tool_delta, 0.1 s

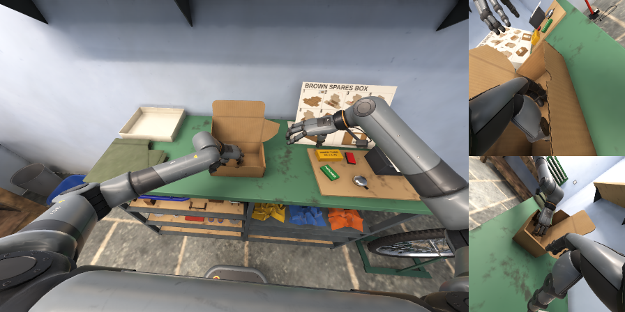R 273 440 439, -5 96 27, -98 -10 16, 96, tips 17 -13 122, 29 102 125, 6 107 124, -18 107 121. L -15 585 449, -8 97 24, -95 0 -31, 52, tips 17 -13 124, 27 -81 125, 6 -81 124, -16 -82 121. Base. Head 4 50. Camera 607, 0 77 64, 100 0 0

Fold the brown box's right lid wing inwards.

R500500500t500500500i501505498m500500500r500500500 L501500507500500500501t500500500i500500500m500500500r500500500 B500500500
